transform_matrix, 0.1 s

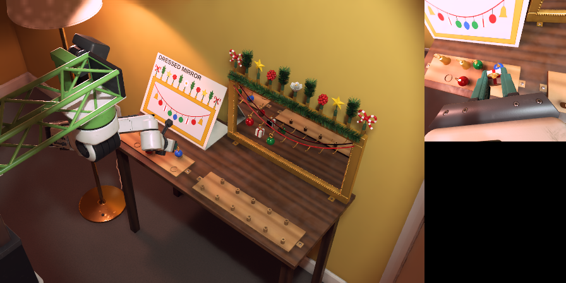R 735 113 121, 66 24 -71, 34 -94 0, 26. Base. Camera -277 -994 1545, 55 48 -69, 66 -76 0
matrix: 0.669 0.341 0.660 0.735 0.245 -0.940 0.237 0.113 0.702 0.003 -0.713 0.121; gripper: 0.026
base: 0.000 0.000 0.000

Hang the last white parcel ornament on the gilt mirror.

matrix: 0.676 0.300 0.673 0.756 0.210 -0.954 0.215 0.050 0.707 -0.004 -0.707 0.132; gripper: 0.020
